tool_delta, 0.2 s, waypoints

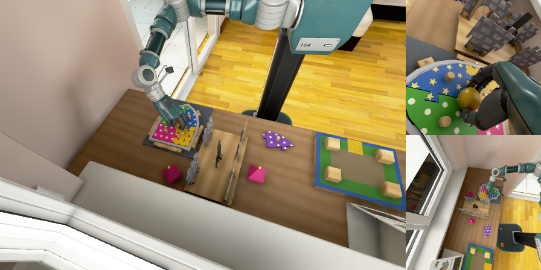R -139 629 471, -1 100 1, 77 1 -64, 36, tips 14 21 124, 24 72 125, 5 72 125, -10 40 59, -21 40 54. Base. Camera 669, -4 84 54, 100 5 0

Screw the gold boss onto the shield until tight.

R500499500500500552485t504529491i498486496m500487495r500501498l500501498 B500500500
